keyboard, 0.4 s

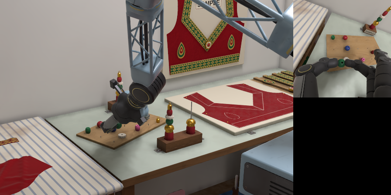R -93 624 1484, -35 69 63, 74 -21 64, 16, tips 0 -23 157, 30 101 174, 0 16 160, -30 99 175. Camera 696, 0 34 94, 100 0 0

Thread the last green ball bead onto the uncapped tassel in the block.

> d66 r54 w12 x15 ring 0 -3 2
